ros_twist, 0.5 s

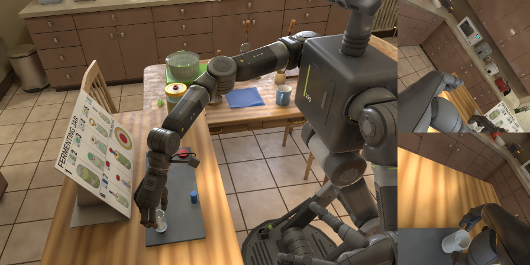R 585 161 986, 0 0 -100, 56 83 0, 46, tips 15 17 124, 24 78 126, 6 77 125, -10 40 66, -22 39 60. L 318 443 1239, 63 -77 -9, -75 -64 19, 96, tips 15 12 123, 21 -106 124, 4 -106 125, -13 -107 122, -28 -104 102. Base. Camera 521 725 1718, -10 -78 -62, -99 16 -5

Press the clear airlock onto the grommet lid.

right_twist: {linear: {x: 0.000, y: 0.000, z: -0.008}, angular: {x: 0.00, y: 0.01, z: 0.00}}
right_gripper: {position: 0.029}
right_thumb: {thumb_x: 0.000, thumb_y: 0.011, thumb_z: 0.000}
right_index: {index_x: 0.000, index_y: -0.019, index_z: 0.000}
right_middle: {middle_x: 0.000, middle_y: -0.017, middle_z: 0.000}
right_ring: {ring_x: 0.000, ring_y: 0.000, ring_z: 0.000}
right_little: {little_x: 0.000, little_y: 0.000, little_z: 0.000}
left_twist: {linear: {x: 0.001, y: 0.000, z: 0.000}, angular: {x: 0.00, y: 0.00, z: 0.00}}
left_gripper: {position: 0.096}
left_thumb: {thumb_x: 0.000, thumb_y: 0.000, thumb_z: 0.000}
left_index: {index_x: 0.000, index_y: 0.000, index_z: 0.000}
left_middle: {middle_x: 0.000, middle_y: 0.000, middle_z: 0.000}
left_ring: {ring_x: 0.000, ring_y: 0.000, ring_z: 0.000}
left_little: {little_x: 0.000, little_y: 0.000, little_z: 0.000}
cmd_vel: {linear: {x: 0.000, y: 0.000}, angular: {z: 0.000}}
